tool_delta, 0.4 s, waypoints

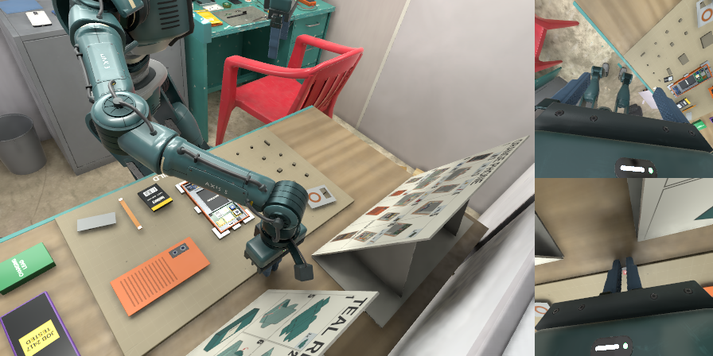R 77 595 316, 0 100 1, -76 1 -65, 10. L 70 341 794, 0 100 0, -25 0 -97, 110. Base. Camera 614, 9 72 69, 99 -12 0

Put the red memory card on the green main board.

R485500475500500500497 B499500500
